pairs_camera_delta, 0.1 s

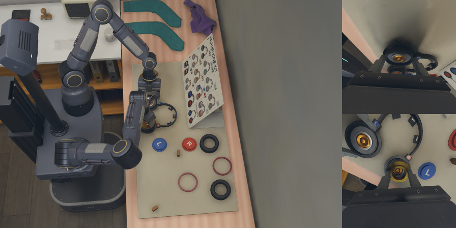R -116 35 1805, 11 45 88, 70 59 -39, 47. L -110 -67 1888, -3 83 55, 100 5 -2, 76. Base. Camera 1706, 1 -45 -90

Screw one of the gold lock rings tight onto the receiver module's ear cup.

R: position x=+0 y=+1 z=+2 rotation rx=+0.2 ry=+0.3 rz=-0.1 grip=-9 | L: position x=+0 y=+0 z=+0 rotation rx=-0.1 ry=+0.0 rz=+0.1 grip=-9 | base forward=+0 left=+0 turn_left=+0.0
